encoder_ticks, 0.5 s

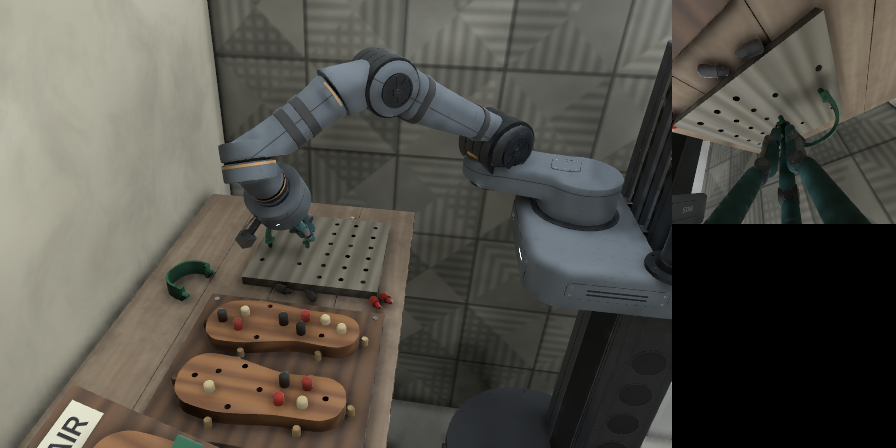R joints 13 -50 52 67 -60 111 89, 550 63 68, -14 -60 -79, 98 6 -21, 9. Torso joints 693. Camera 339 926 648, 15 -83 -54, -98 -17 0
2201,1482,2644,2812,1368,3311,3061,9,693

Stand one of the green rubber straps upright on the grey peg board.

1982,1655,2798,2691,1167,3476,3065,0,694
